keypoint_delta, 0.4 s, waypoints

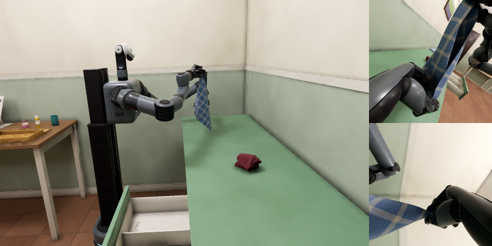R 126 115 1643, 90 17 40, -24 -57 78, 0, tips 16 41 125, 24 52 125, 6 46 124, -14 43 56. L 82 340 1708, -65 41 -64, -70 0 71, 29, tips 17 -24 123, 26 -69 125, 6 -70 124, -13 -40 67. Base. Camera 1338, -1 26 97, 100 4 0

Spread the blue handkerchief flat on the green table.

R500500501501500498501500498t503525490i499486494m500491495r500500500 L499500501511500489493500507t500494500i499508500m500508500r500500500 B500500500
